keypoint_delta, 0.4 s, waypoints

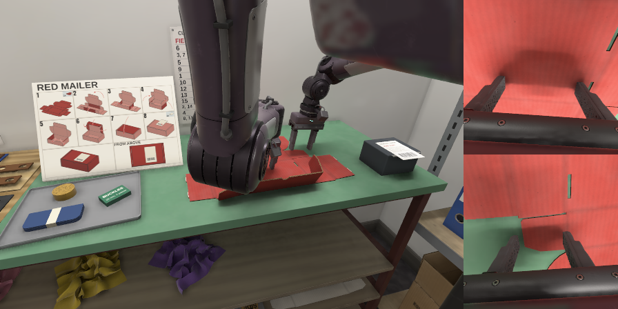R 246 402 795, -10 99 -3, -96 -11 -24, 62. L 76 418 677, -6 96 26, -97 0 -23, 100. Base. Camera 434, 0 48 88, 100 0 0

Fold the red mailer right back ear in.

R495518499 L498514497496501495504501499 B500500500
